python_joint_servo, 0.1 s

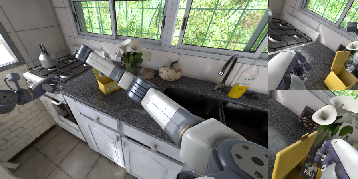R joints 79 10 -50 49 6 -100 79, 769 -249 128, 14 -14 -98, 46 -87 19, 22, tips 15 21 107, 17 70 108, 6 45 63, -10 43 56, -22 42 51. L joints 84 32 -89 73 131 -18 21, 713 -4 149, -5 -90 -43, -99 11 -12, 27, tips 16 -18 107, 16 -76 108, 6 -44 74, -10 -40 66, -21 -39 60. Torso joints 689. Base. Camera 123 -48 484, 67 -43 -61, -55 -84 0
right.servo_j([1.372, 0.177, -0.878, 0.850, 0.102, -1.752, 1.371])
right.gripper.move(0.022)
right.move_thumb(0.015, 0.021, 0.107)
right.move_index(0.017, 0.070, 0.108)
right.move_middle(0.006, 0.045, 0.063)
right.move_ring(-0.010, 0.043, 0.056)
right.move_little(-0.022, 0.042, 0.051)
left.servo_j([1.467, 0.551, -1.555, 1.275, 2.285, -0.310, 0.368])
left.gripper.move(0.027)
left.move_thumb(0.016, -0.018, 0.107)
left.move_index(0.016, -0.076, 0.108)
left.move_middle(0.006, -0.044, 0.074)
left.move_ring(-0.010, -0.040, 0.066)
left.move_little(-0.021, -0.039, 0.060)
torso.move(0.689)
base.move(0.000, 0.000, 0.000)

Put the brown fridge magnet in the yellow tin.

right.servo_j([1.431, 0.086, -0.903, 0.624, 0.060, -1.726, 1.403])
right.gripper.move(0.007)
right.move_thumb(0.015, 0.029, 0.104)
right.move_index(0.018, 0.060, 0.104)
right.move_ring(-0.011, 0.042, 0.056)
left.servo_j([1.468, 0.551, -1.556, 1.276, 2.284, -0.309, 0.369])
left.move_index(0.017, -0.075, 0.108)
